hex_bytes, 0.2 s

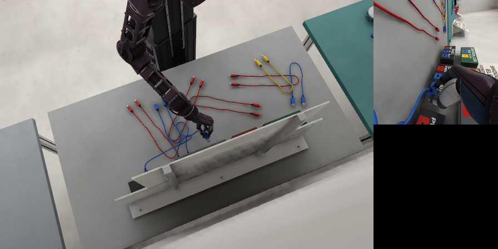R 64 1141 315, 13 71 -70, 98 -1 17, 4, tips 10 26 104, 14 48 105, 6 38 53, -8 35 47, -18 35 43. Base. Camera 2058, -2 95 30, 100 2 0

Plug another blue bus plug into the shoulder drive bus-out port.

80B9678976DA80C6E5FFF8157FF8008008008008008008007F48107FD800800800800800800
